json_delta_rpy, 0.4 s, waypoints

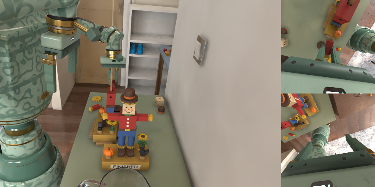R 361 -243 394, -9 0 -100, 0 -100 0, 110. L 400 162 195, 4 -14 -99, -95 -32 0, 19. Base. Camera 604 -717 635, -7 88 -48, 99 12 8

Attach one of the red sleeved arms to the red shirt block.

{"right": {"position": {"x": 0.6, "y": 0.2, "z": -0.6}, "rotation": {"roll": 0.0, "pitch": -0.4, "yaw": 0.0}}, "left": {"position": {"x": 3.2, "y": -25.8, "z": 12.0}, "rotation": {"roll": 0.0, "pitch": -0.4, "yaw": -9.0}, "grip": 0.11}, "base": {"forward": 0.1, "left": 0.3, "turn_left": 0.0}}
